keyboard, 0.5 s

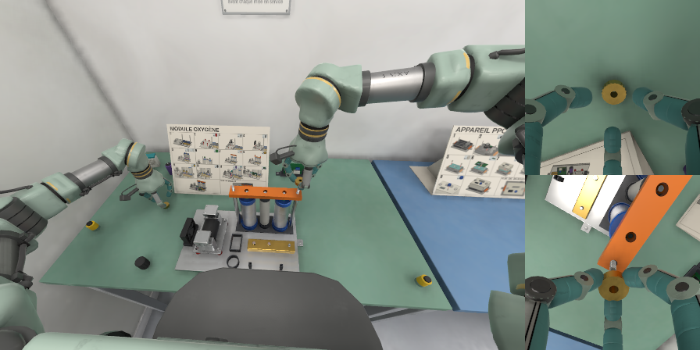R 107 362 329, 0 100 0, 5 0 100, 21, tips 0 -18 146, 17 10 146, -15 10 146. L -407 578 423, 0 100 0, -100 0 -2, 44, tips 0 30 147, 26 -15 146, -26 -15 147. Base. Camera 1491, 0 72 70, 100 0 0

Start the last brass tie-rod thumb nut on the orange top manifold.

R> f13 q18 x15 L> f1 q1
